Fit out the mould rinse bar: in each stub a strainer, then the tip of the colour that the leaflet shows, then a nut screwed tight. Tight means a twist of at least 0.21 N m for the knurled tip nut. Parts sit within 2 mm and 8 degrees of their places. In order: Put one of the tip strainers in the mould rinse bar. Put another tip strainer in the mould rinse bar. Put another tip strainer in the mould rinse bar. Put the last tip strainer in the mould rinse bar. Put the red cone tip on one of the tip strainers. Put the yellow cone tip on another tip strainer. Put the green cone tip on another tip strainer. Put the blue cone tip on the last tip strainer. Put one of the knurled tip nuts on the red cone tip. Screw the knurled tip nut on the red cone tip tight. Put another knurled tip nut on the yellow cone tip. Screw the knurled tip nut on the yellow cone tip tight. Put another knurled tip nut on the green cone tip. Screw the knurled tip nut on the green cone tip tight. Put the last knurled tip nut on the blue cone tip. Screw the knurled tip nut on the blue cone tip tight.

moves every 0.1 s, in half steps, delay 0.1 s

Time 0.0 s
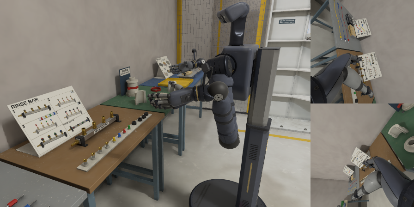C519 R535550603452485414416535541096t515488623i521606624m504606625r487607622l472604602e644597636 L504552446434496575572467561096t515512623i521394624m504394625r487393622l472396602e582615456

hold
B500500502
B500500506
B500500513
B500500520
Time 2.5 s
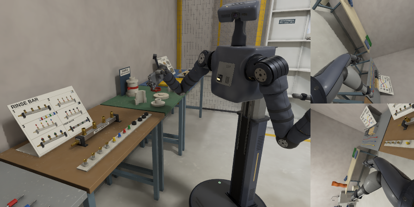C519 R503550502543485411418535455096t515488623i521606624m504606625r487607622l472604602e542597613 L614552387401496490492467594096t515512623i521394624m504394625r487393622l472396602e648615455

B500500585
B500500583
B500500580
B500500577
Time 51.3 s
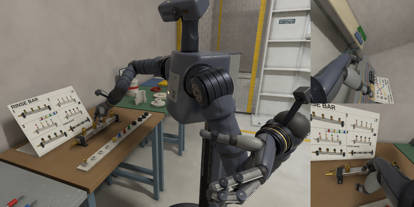C519 R412613505467590473436500577028t515517624i515576625m506543574r490541565l478540559e460549574 L525552328400496503504467594096t515512623i521394624m504394625r487393622l472396602e570616391

R502510394500476502500l501499501
R504512394500476502500
R506512395500476500500
R503510396500478500500
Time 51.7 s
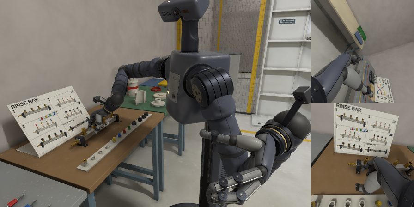C519 R413615482472590467424500565028t515517624i515576625m506543574r490540566l479539560e447553558 L524552328400496503504467594096t515512623i521394624m504394625r487393622l472396602e570616391

R503514396498476500500
R503520396498476500500
R503532404500482500500e473520420
R503540415500490500500
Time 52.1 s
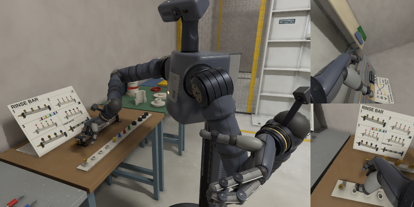C519 R414618459478590463414500551028t515517624i515576625m506543574r490540566l479539560e439558542 L524552328400496503504467594096t515512623i521394624m504394625r487393622l472396602e570616391

R504538439
R502530464498498502500
R502518484
R501506494
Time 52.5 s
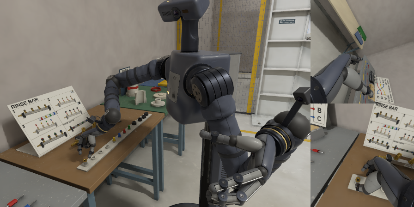C519 R414626445480590462412500547028t515517624i515576625m506543574r490540566l479539560e437563529 L524552327400496503504466594096t515512623i521394624m504394625r487393622l472396602e570616391

R500500500500500500500
R500500500
hold
hold
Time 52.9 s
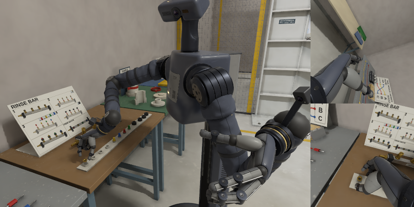C519 R415627445480590461411500546028t515517624i515576625m506543574r490540566l479539560e437564528 L524552328400496503504467594096t515512623i521394624m504394625r487393622l472396602e570616391

hold
R500512500t500505500i500495500
R500524502
R500530500t500505500i500495500
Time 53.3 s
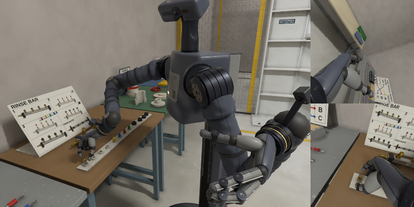C519 R415629444480590461411500546024t515519624i515574625m506543574r490540566l479539560e437564528 L525552328400496503504467594096t515512623i521394624m504394625r487393622l472396602e570616391

R500528500t500504500i500495500
R500520500t500504500i500495500
R500512500t500504500i500495500
R500506500t500504500i500495500
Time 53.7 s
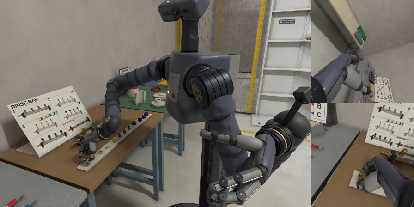C519 R414634445480590461411500546016t515525624i515568625m506543574r490540566l479539560e438567527 L524552328400496503504467594096t515512623i521394624m504394625r487393622l472396602e570616391

Rt500504500i500495500
Rt499504500i500495500
Rt499504500i500495500
Rt500504500i501495500
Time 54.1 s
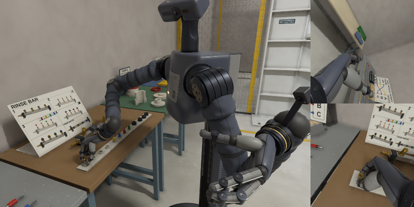C519 R414634445480590461411500546008t515529624i515562626m506543574r490540566l479539560e438567527 L524552328400496503504467594096t515512623i521394624m504394625r487393622l472396602e570616391

Rt500505500i500495500
Rt500505500i500495500
R500496500t500502499i500498499
R500482500t501505498i501494497m500500499r500500499l500501499
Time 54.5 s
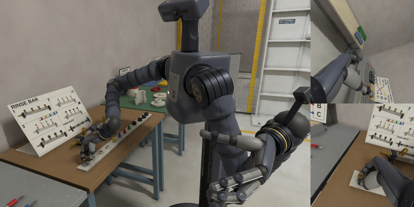C519 R414634445480590461411500546003t515533625i516558626m506543574r490540566l479539560e438567527 L525552328400496503504467594096t515512623i521394624m504394625r487393622l472396602e570616391

R500462502t501510497i502490496m500500497r500500497l500500497
R499438504t501512496i502489496
R501420513500502500500m500500497r500500497l501500497
R505428542500508500500t501511497m500500497r500500497
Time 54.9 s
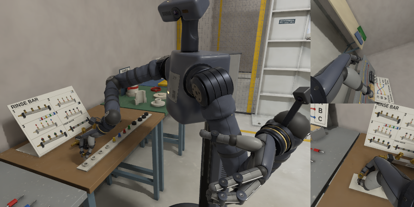C519 R414624445480590461411500547002t515534624i516557625m506544571r490540563l479539557e437563528 L524552328400496503504467594096t515512623i521394624m504394625r487393622l472396602e570616391

R507448576500516500500m500500497l501501498
R508468600500524500500m500500497r500500497l500500498
R510484609500528498500
R510494611500528498500t502510497m500500497r500501497l500500498
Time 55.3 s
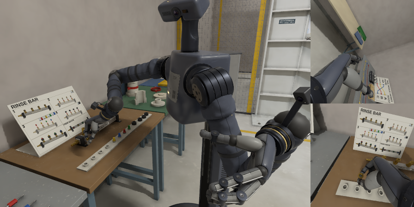C519 R416614462474590464418500558002t514534624i516557625m506544568r490540560l479539554e438557540 L524552328400496503505467594096t515512623i521394624m504394625r487393622l472396602e570616391

R510496609500526500500
R512498609502526500500m500500497l500501498
R511498611502526500500r499501499
R510496611500526500500
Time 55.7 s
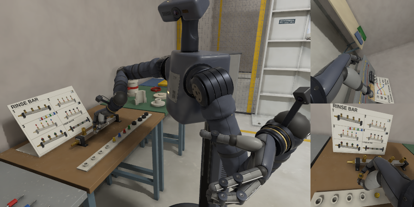C519 R418613486468590470431500573002t515534624i516557625m506544564r490541557l479540552e447555557 L524552328400496503505467594096t515512623i521394624m504394625r487393622l472396602e570616391

R510496611500526500500m500501499r500501499l500501499
R510496609500526500500
R510498609500526500500
R510496609500526500500r500501499l500501500
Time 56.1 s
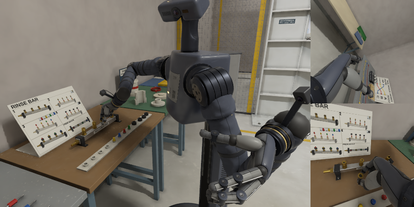C519 R420612509463590476446500584002t515534624i516557625m506545563r490542556l478541551e461551574 L524552328400496503505467594096t515512623i521394624m504394625r487393622l472396602e570616391

R510496609502526498500
R510496611502528498500
R510496611500528500500
R510496611500526500500
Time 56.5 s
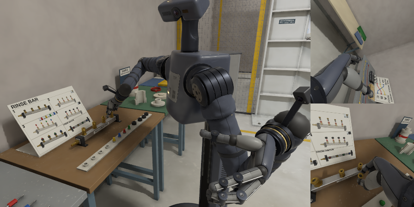C519 R422612533460590484464500593002t515534624i516557625m506545563r490543556l478542551e477545585 L524552328400496503505467594096t515512623i521394624m504394625r487393622l472396602e570616391

R510498609500526500500
R508500607500522500500
R508502600502514500500e574480519
R505504577502506500500e558488513
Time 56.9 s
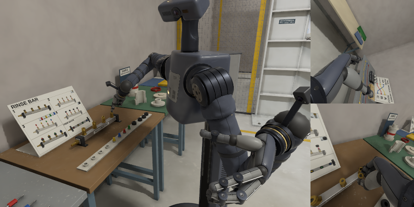C519 R423611557457590491480500598002t515534624i516557625m506545563r490543556l478542551e494538592 L525552328400496503505467594096t515512623i521394624m504394625r487393622l472396602e570616391

R505504550
R502502527
R502504511
hold
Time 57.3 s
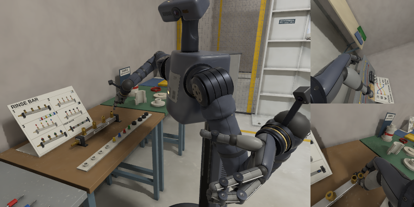C519 R424612566457590492481500598002t515534624i516557625m506545563r490543556l478542551e504536593 L525552328400496503504467594096t515512623i521394624m504394625r487393622l472396602e570616391

R500500500
hold
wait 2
R490500498498500500500
R482502496496500499500
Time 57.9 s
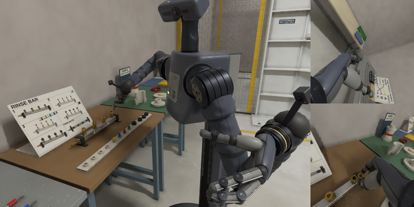C519 R424612567457590492482500598002t515534624i516557625m506545563r490543556l478542551e504536593 L525552328400496503504467594096t515512623i521394624m504394625r487393622l472396602e570616391

R476504497494500499500
R478504497
R484506498496500499500
R492510498
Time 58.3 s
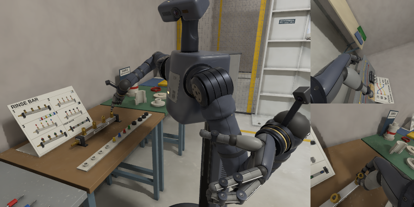C519 R420613566458590489482503598002t515534624i516557625m506545563r490543556l478542551e501537593 L524552328400496503504467594096t515512623i521394624m504394625r487393622l472396602e570616391

R498512500
R500514500
R500514500
R500514500
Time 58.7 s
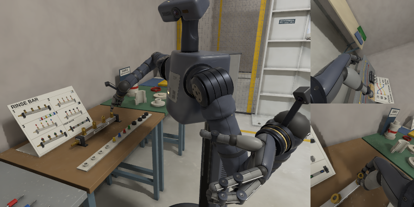C519 R419616566458590489482504598002t515534624i516557625m506545563r490543556l478542551e499537593 L525552328400496503504467594096t515512623i521394624m504394625r487393622l472396602e570616391

R500512500
R500508500
hold
hold
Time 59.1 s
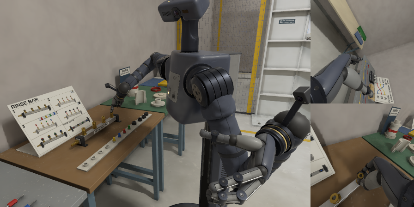C519 R419618566458590489482504598002t515534624i516557625m506545563r490543556l478542551e498538592 L525552328400496503504467594096t515512623i521394624m504394625r487393622l472396602e570616391

R500504500t501506499i500495499
R500506500t500499500i500499500
R500508500t500499500i500502500
R500504500t500498500i500503500
R500488498t500497500i499505500
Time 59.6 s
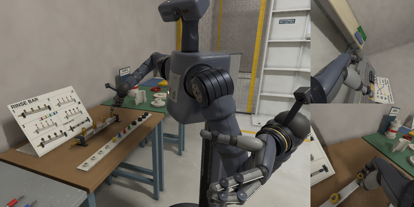C519 R419618566458590489482504598005t515531625i516557625m506545563r490543556l478542551e497538592 L525552327400496503504466594096t515512623i521394624m504394625r487393622l472396602e570616391

R503470495500502500500t500493499i499511500m500500502r500499502l500499501
R516460477500508500500t500490500i499514500m500501504r500497503l501498505
R531466454500516498500i499510500m500499504r500498506l500499503
R542486432501526496500m500498508r500499504l501499505
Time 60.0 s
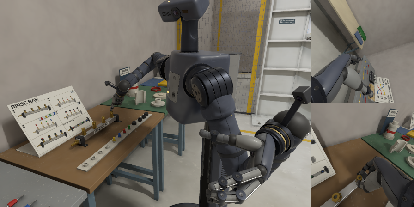C519 R420613564458590490484504599017t514525624i515568625m506545565r490541558l478541553e499537593 L524552328400496503504467594096t515512623i521394624m504394625r487393622l472396602e570616391

R547506418503534497500l501499504
R553518410503538497500m500500505r500500502
R556524408503538495500r500500502l500500502
R555526410503538495500r500500502e380548432
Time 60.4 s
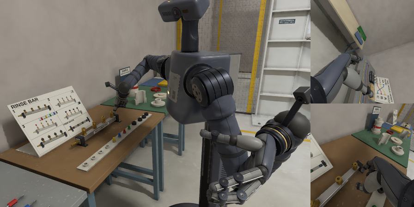C519 R430613548458591500507503600023t514520625i515573625m506543573r490540562l479539558e483543588 L524552328400496503504467594096t515512623i521394624m504394625r487393622l472396602e570616391

R555532412503536495500r500500502l500500501e383540420
R549540419503526497500r500500502e398534417
R545546430500516498500e421532423
R534542448e444522438
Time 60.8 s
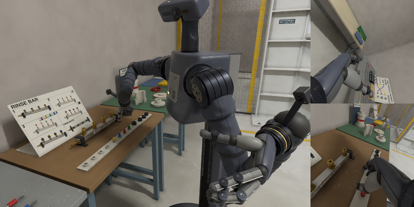C519 R442619530462592512530500595023t514520625i515573625m506544574r490540565l479539559e459552572 L524552328400496503504466594096t515512623i521394624m504394625r487393622l472396602e570616391

R522532468e463510455
R512520484e479502475
Re489494487
R500502498
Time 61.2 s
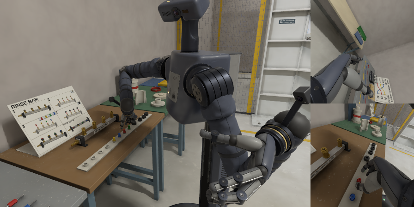C519 R447626522463592513533500594023t514520625i515573625m506544574r490540565l479539559e451555562 L525552328400496503504467594096t515512623i521394624m504394625r487393622l472396602e570616391

hold
hold
hold
R500512500t500506500i500496501
